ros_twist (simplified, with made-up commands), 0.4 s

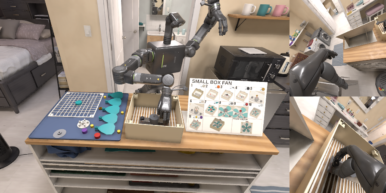R 549 -275 36, 0 -1 -100, 83 -56 1, 30, tips 15 25 124, 24 69 126, 7 69 125, -10 40 64, -21 39 58. L 262 239 442, 0 0 -100, -100 0 0, 96, tips 15 12 123, 21 -106 124, 4 -106 125, -13 -107 122, -28 -104 102. Base. Camera 1128 -680 640, -76 35 -55, 40 92 3

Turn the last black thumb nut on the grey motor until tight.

right_twist: {linear: {x: -0.002, y: 0.000, z: 0.005}, angular: {x: -0.01, y: 0.02, z: 1.63}}
right_gripper: {position: 0.029}
right_thumb: {thumb_x: 0.000, thumb_y: 0.000, thumb_z: 0.000}
right_index: {index_x: 0.000, index_y: 0.000, index_z: 0.000}
right_middle: {middle_x: 0.000, middle_y: 0.000, middle_z: 0.000}
right_ring: {ring_x: 0.000, ring_y: 0.000, ring_z: 0.000}
right_little: {little_x: -0.001, little_y: 0.001, little_z: 0.003}
left_twist: {linear: {x: -0.001, y: -0.001, z: 0.000}, angular: {x: 0.00, y: 0.00, z: 0.00}}
left_gripper: {position: 0.096}
left_thumb: {thumb_x: 0.000, thumb_y: 0.000, thumb_z: 0.000}
left_index: {index_x: 0.000, index_y: 0.000, index_z: 0.000}
left_middle: {middle_x: 0.000, middle_y: 0.000, middle_z: 0.000}
left_ring: {ring_x: 0.000, ring_y: 0.000, ring_z: 0.000}
left_little: {little_x: 0.000, little_y: 0.000, little_z: 0.000}
cmd_vel: {linear: {x: 0.000, y: 0.000}, angular: {z: 0.000}}
